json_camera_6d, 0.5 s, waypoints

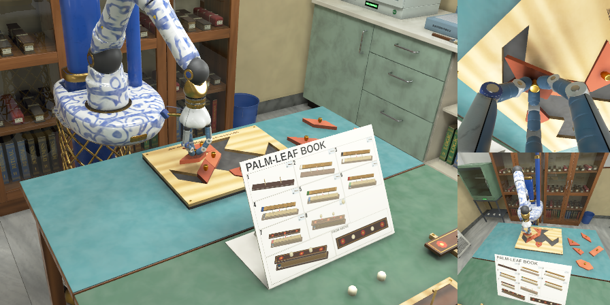R -104 -7 1531, -5 88 48, 55 -38 74, 8, tips 0 -12 146, 12 7 145, -9 6 146. Base. Camera 849, 4 -87 -50
{"arm": {"position": [-0.104, -0.007, 1.531], "rotation": [-0.833, -0.300, 0.464, 0.551, -0.377, 0.745], "gripper": 0.008, "thumb": [0.000, -0.012, 0.146], "index": [0.012, 0.007, 0.145], "middle": [-0.009, 0.006, 0.146]}, "base": [0.000, 0.000, 0.000]}

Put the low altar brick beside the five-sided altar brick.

{"arm": {"position": [-0.016, -0.040, 1.609], "rotation": [-0.936, -0.205, 0.285, 0.349, -0.441, 0.827], "gripper": 0.004, "thumb": [0.000, 0.006, 0.136], "index": [-0.010, -0.006, 0.130], "middle": [0.012, -0.006, 0.130]}, "base": [0.000, 0.000, 0.000]}
